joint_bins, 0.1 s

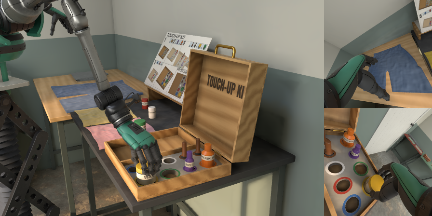R joints 10 113 -85 105 14 -31 156, 111 -676 69, 1 -1 -100, 12 -99 1, 49, tips 16 16 125, 20 80 125, 4 79 125, -12 74 122, -28 76 109. L joints 67 71 -48 116 -112 82 -141, 479 287 383, 0 0 -100, -100 1 0, 96, tips 15 12 123, 21 -106 124, 4 -106 125, -13 -107 122, -28 -104 102. Torso joints 385. Base. Camera -451 -1261 509, 70 64 -31, 66 -75 -3

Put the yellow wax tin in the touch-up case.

128 127 128 127 128 128 128 90 128 128 128 128 128 128 128 128 128 128 128 128 128 128 128 128 128 128 128 128 128 128 255 128 128 128 128 128 128 128 128 128 128 128 128 128 128 128 128 128 128 128
